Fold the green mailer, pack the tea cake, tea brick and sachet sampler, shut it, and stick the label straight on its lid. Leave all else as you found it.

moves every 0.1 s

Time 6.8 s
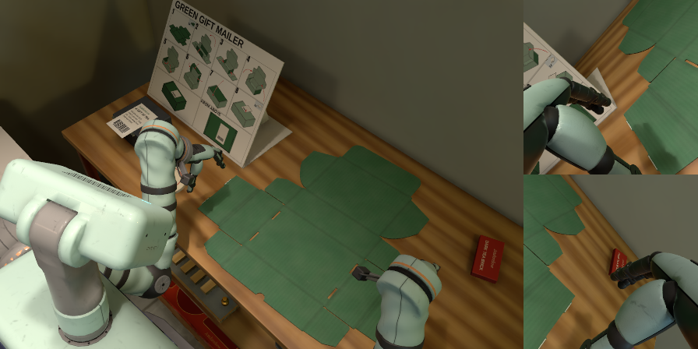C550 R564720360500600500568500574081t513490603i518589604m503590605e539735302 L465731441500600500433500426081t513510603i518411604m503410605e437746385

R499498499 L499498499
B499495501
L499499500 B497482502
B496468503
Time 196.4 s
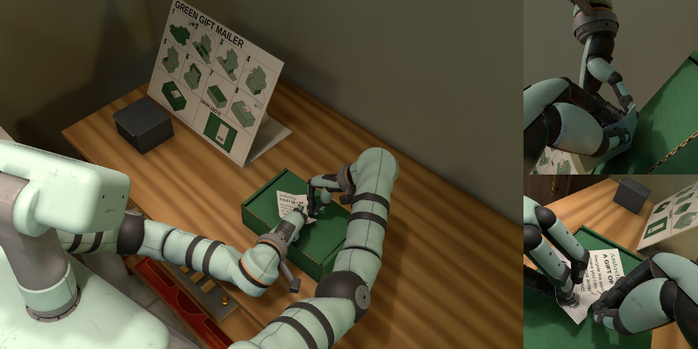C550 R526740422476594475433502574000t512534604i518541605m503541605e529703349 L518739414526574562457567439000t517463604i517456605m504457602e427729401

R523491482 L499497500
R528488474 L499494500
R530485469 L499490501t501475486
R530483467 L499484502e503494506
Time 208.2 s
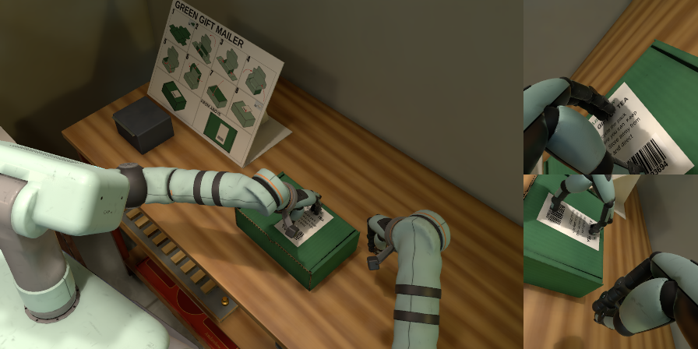C550 R553728389500600500476500597000t511535604i518541605m504541605e546713303 L520741417503600503424504435063t513498604i517423605m504422605e429711418

L498507500500500499500
L498507500501500499500
Rt500502499 L498507500501500498500m500502501
L498506500502500498500t500500501
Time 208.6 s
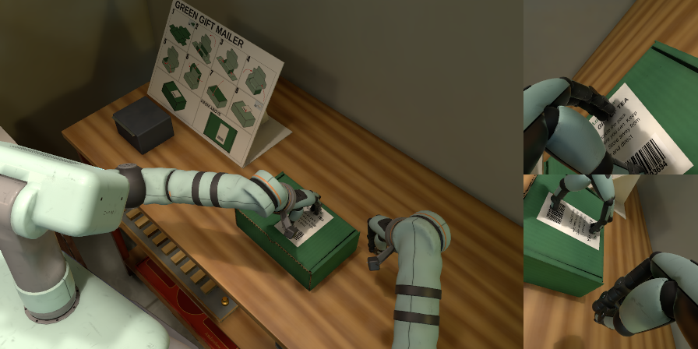C550 R553729389500600500476500597000t511535604i518541605m504541605e546713303 L520741417505600504424506435063t512498604i517423605m503423606e428711418

L498506500502500498500m500502500
L499507500502500498500
hold
L498507500m500499500
hold
R499498500t500501499i501500500 L498504500t501504500i500497500m500496500
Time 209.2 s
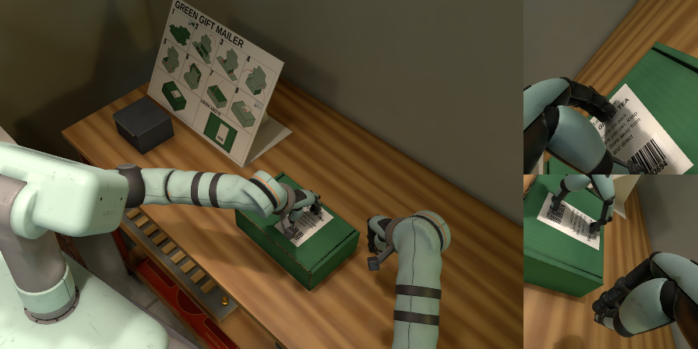C550 R553728389500600500476500597000t511535603i518541605m504541605e546713303 L520741417505600504424507435062t512498605i517423605m503424606e428711418

R499495500t500495500i501507502m500505501 L496489500501500499500t501506500i500496500m500496500
R499493500t500485501i501517502m500513501 L491473503501502500500
R498491500t500478501i500523502m500520501 L475469513500508501500t500503500
R498490499i500517500m500516500 L457477522499513502500t499500500e460494529
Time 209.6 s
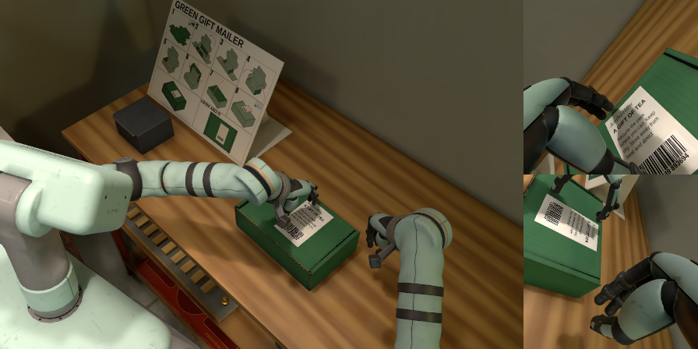C550 R554727390500600500476500597017t511523604i519554607m504552606e546712303 L515733420504600504421506439071t513503605i518419605m503420606e424710423

R498491499i499513499m500513500 L448483529499517502500
R498492500t501496500 L445485532498518502500
R498492500i499503499m500505500 L446486532498518502500t500499500
R499492499m500502499 L448486531498518503500
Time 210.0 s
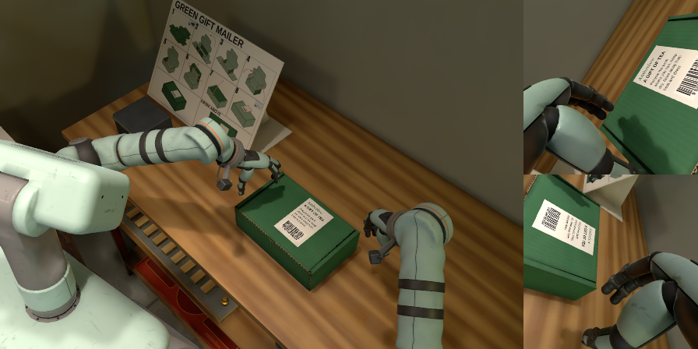C550 R553723390500600500476500597040t512512604i518566606m503565606e547710303 L493727434503600502408503462070t513502605i517419605m503420606e400707435

R500492499 L455488526499516503500
R499492499 L466490519499512502500
R499495499 L481494511499506501500
hold
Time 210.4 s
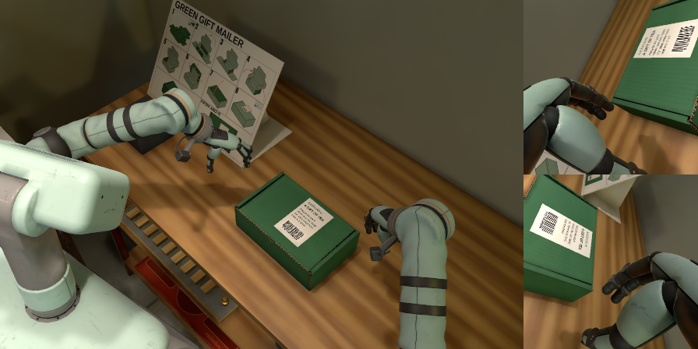C550 R553721389500600500476500597041t512512604i518566606m503565605e548709303 L478723443501600501402501479070t513502605i517419605m503420606e386704438

hold
hold
hold
hold
